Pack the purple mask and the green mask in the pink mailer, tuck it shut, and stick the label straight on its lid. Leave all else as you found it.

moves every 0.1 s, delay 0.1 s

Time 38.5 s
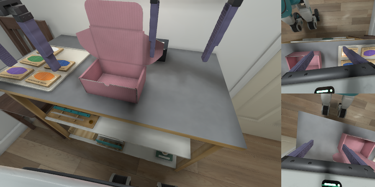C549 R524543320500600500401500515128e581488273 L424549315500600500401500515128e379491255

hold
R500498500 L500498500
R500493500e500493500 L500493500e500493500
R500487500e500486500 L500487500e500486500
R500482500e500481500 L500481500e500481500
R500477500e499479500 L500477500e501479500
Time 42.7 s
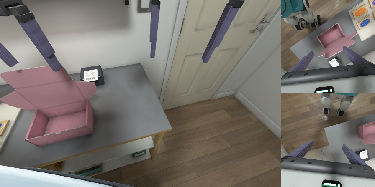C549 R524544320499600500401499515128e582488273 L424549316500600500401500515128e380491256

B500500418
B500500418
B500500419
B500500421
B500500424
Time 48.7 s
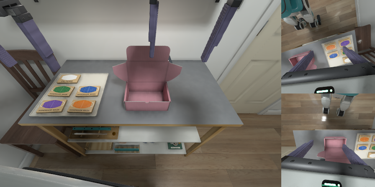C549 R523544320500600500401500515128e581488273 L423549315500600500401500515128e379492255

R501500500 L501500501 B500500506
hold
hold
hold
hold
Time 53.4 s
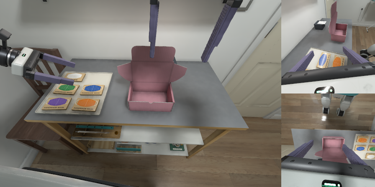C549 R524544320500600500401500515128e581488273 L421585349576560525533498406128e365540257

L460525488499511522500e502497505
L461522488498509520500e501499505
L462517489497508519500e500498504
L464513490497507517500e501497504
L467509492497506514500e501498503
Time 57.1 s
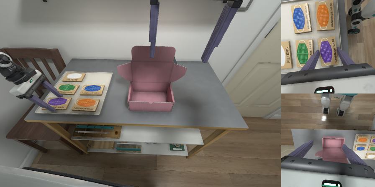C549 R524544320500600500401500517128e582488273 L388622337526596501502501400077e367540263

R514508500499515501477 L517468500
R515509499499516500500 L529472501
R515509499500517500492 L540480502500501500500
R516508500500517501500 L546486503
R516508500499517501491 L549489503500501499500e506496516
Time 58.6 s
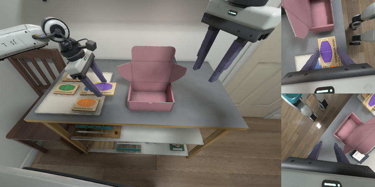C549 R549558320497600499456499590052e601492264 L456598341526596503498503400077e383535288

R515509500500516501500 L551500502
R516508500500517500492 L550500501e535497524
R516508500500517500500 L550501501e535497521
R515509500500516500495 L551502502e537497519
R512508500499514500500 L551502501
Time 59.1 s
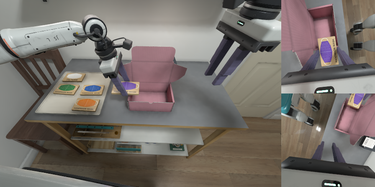C549 R557563320495600500487499599035e605492260 L484597342526597503497503400077e402534302

R509504500499510500500 L549501501
R505502500500505500500 L541501501
L530501501
L516500500
hold
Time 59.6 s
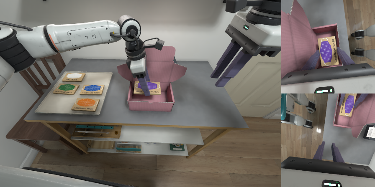C549 R561565320495600500503500600030e607493258 L506598343526597502497503400077e422533310

hold
hold
L503508502
L506517504
L506527504
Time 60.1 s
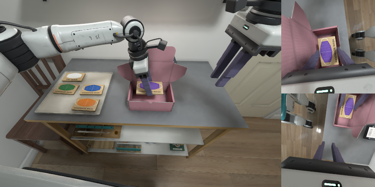C549 R561565320495600500503500600030e607493258 L509599343526596503497504400077e423534310

L504534504
L502538502
L501537501
L500528501
L499519500500500500510
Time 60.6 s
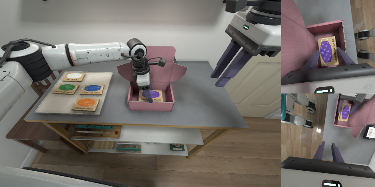C549 R561565320495600500503500600030e607493258 L512617345526597503497503400077e427543311

L500509500500500500508
hold
hold
hold
hold
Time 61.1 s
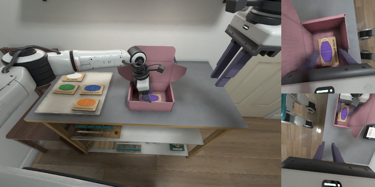C549 R561565320495600500503500600030e607493258 L512622345526597503497503400085e427546310

hold
hold
L498490499
L496478499
L492464498
L487454497
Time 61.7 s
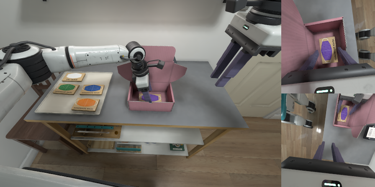C549 R561565320495600500503500600030e607493258 L510616345526596503497504400085e426544310

L476454497
L463461497
L450477498e458486486
L440492498
L437498498
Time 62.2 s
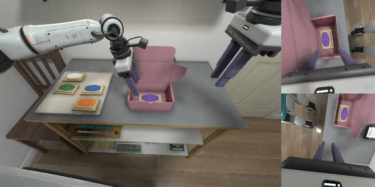C549 R561565320495600500503500600030e607493258 L494597343526596503497504400085e410533306

L437499498
L437500500
L437501502
L437501506
L437502510499501500500
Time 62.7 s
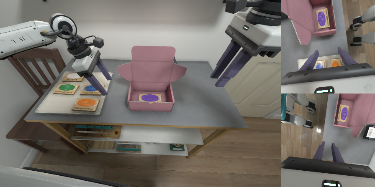C549 R561566320495600500503500600030e607493258 L459596343527596503497504400085e385535291

L439504514
L440505517499501501503e489500488
L440505519499501501500e494499494
L440505520499501501500e498500498
L440505520499502501500e502502503
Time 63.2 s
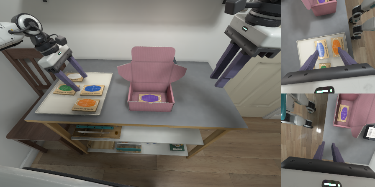C549 R561566320495600500503500600030e607493258 L422599351527596501495502400085e377536281

L441505520e505501508
L446505519500501501500e510500512
L449504518500501501500e515498518
L456504516499501502500e520499522
L464503513e524500524
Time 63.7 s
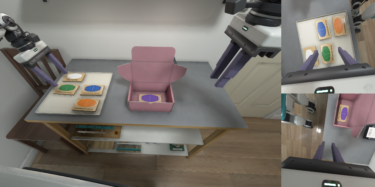C549 R561566320495600500503500600030e607493258 L394601360528596499492501400088e381537286

L475502510e522500520
hold
L498500502
hold
hold
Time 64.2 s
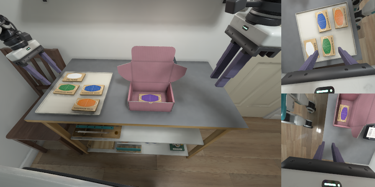C549 R561566320495600500503500600030e607493258 L382602364526596498492500400088e390536294

hold
L502509500
L505519500
L507527500
L509532500
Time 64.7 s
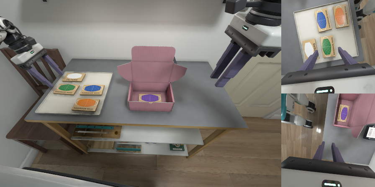C549 R561566320495600500503500600030e607493258 L384606364526597498492500400088e389538294

L509532499
L508529499
L506522500
L505515500
L502507500
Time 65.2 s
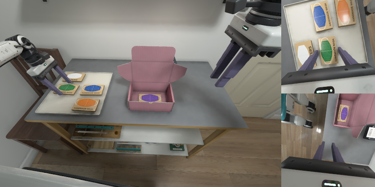C549 R561566320495600500503500600030e607493258 L388622364526597498492500400088e389545293

hold
hold
L500500500500500500485
hold
hold
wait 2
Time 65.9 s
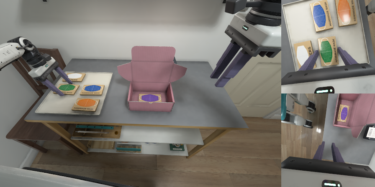C549 R561566320495600500503500600030e607493258 L388623364526597498492500400078e389546293

hold
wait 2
L502491500
L504482500
R500500499 L509473498
L517468496
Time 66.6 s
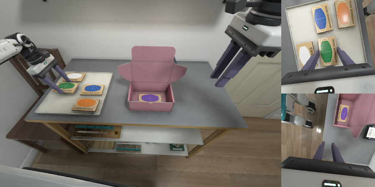C549 R561566320495600500503500600030e607493258 L390618363526597498492500400077e388544292

R500500500 L529472491
L540480487500499499500
L546486484501499499500e485491485
L548489483
L549490483500499499500
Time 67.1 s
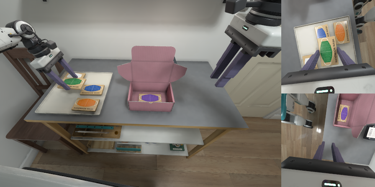C549 R561566320495600500503500600030e607493258 L409606357525597500493502400077e379538284

L548491483
L548491483500499499500
L549490483
L549490484501499499500
L549491484
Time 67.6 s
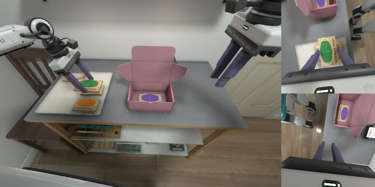C549 R561566320495600500503500600030e607493258 L436600348525597501495503400077e379536283

L549493486500499499500e512495513
L550494488e517493517
L551495491
L551497494
L551498498
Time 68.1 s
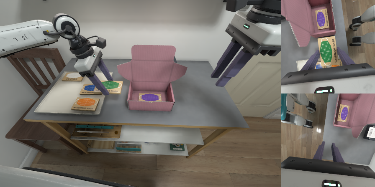C549 R561565320495600500503500600030e607493258 L464596342526597502496503400077e387533292

L551501499
L552502500
L552502501
L552502502
L550501502
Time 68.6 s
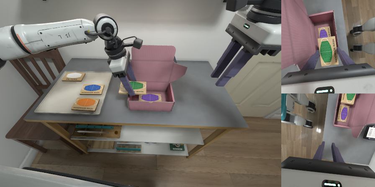C549 R561565320495600500503500600030e607493258 L492597342526597501496503400077e406532305

L541501501
L530501500501499499500
L516500500
hold
hold
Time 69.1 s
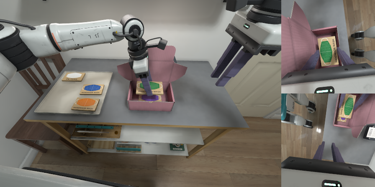C549 R561565320495600500503500600030e607493258 L509597343526596502497503400077e423533310

L500500500
L501501501
L503507503
L504514504
L505524504
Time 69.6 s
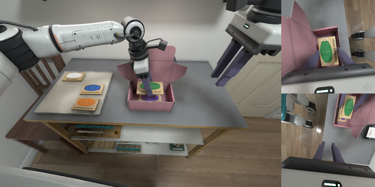C549 R561565320495600500503500600030e607493258 L510598343527596502497503400077e423533310

L504531504e506511501
L502534503
L501531501501500500500
L500525500
L500516500500500500510
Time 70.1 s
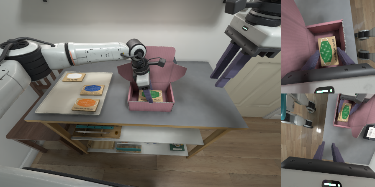C549 R561566320495600500503500600030e607493258 L511617345526596503497504400077e426541311

L500508500500500500508
hold
hold
hold
hold
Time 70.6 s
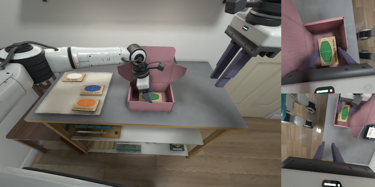C549 R561566320495600500503500600030e607493258 L511620345526596503497504400085e427543311

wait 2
R495501506 L498491500
R490502513 L496481499
R486503517 L493469499
R485503519 L490460498500500500490
R484503523 L486455497500500502500
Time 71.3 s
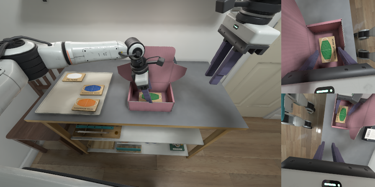C549 R558566324495600500503500600030e603493263 L510612344526596503497504400085e424540310

R482503526 L482455496499500505465
R484504527 L477457498498500509500
R487505528 L474459498498500511460
R489505529 L472461501498500511463
R490505529 L469464505498500510483
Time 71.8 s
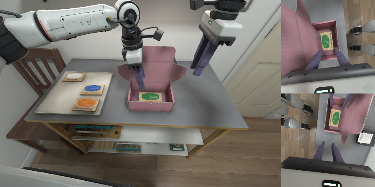C549 R549569338495600499503501600030e591497275 L499588343515599502497502400047e421526309

R493505529 L467469511499500506500
R495505528 L467474517500500503500
R496504525 L472482527
R498503523 L481490535
R499503520 L490498534
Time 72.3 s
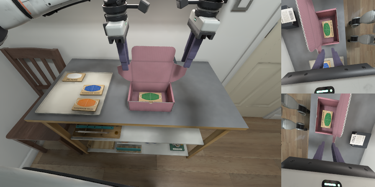C549 R545571354495600499503501600030e578505285 L482572351506600500497501400030e418518307

R498503516 L496503527
R499502509 L500504515
hold
hold
L500500500500500500500
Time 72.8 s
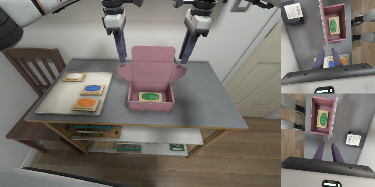C549 R544572360495600500503500600030e570510289 L479572362506600500497500400030e425519308

hold
L500500500
R500501500500500500496 L500502500500500500496
R499510500500500499500 L500511500500500501500
R499521500500500498492 L500521500501500503492
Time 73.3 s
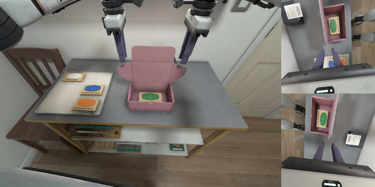C549 R544572360495600500503500600030e570510289 L479572362506600500497500400030e425519309

R500526500500500497500 L500525500501500504500
R500524500501500497500e500502501 L499523500500500503500
R500514500e499501501 L500514500500500502500
R499504500500500499500 L500505500e500499499
Le499497499
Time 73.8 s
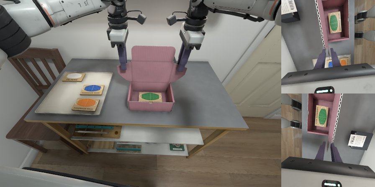C549 R544583360500600501503499600022e570512289 L479583362500600500497500400022e425523309

R500500500500500500478 L500499500500500500478
R500500500
hold
hold
hold
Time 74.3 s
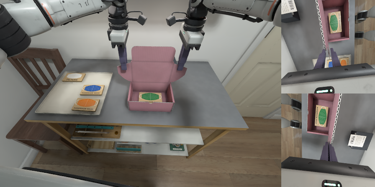C549 R544583360500600501503499600002e570512289 L479583362500600500497500400022e425523309

hold
hold
hold
R500500498500507500500 L500500498500493500500
R499500496499515500500 L500500496500485500500
